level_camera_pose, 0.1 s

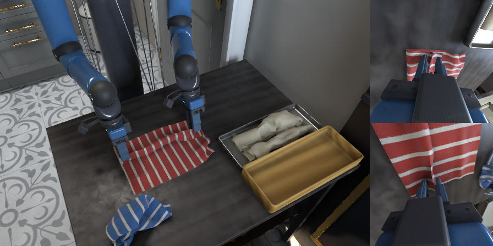R -203 765 527, 14 95 -27, 44 -30 -85, 22. L 30 765 647, 14 95 -27, 44 -30 -85, 22. Base. Camera 790, 0 76 65, 100 1 0
R449691382514595473544470415022 L508691412514595473544470415022 B500500500

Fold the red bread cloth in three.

R449688382513596475544472415022 L508688412513596475544472415022
